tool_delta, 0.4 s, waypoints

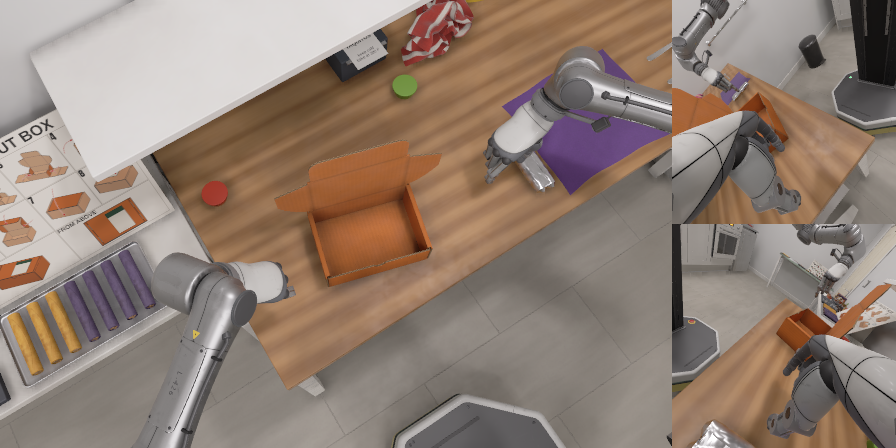R 303 1058 472, 1 100 -7, -85 -2 -52, 40, tips 12 12 134, 16 90 136, 7 47 80, -11 44 71. L -161 1001 203, -18 98 4, -95 -17 -28, 41, tips 12 -12 134, 16 -90 135, 7 -47 80, -11 -43 71. Base. Camera 1136, -3 95 32, 100 3 0

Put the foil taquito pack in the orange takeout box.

R496420517513521510499t500500500i500500500m500500500r500500499 L500501500500500500499t500500500i500501500m501500500r500500499 B500500500
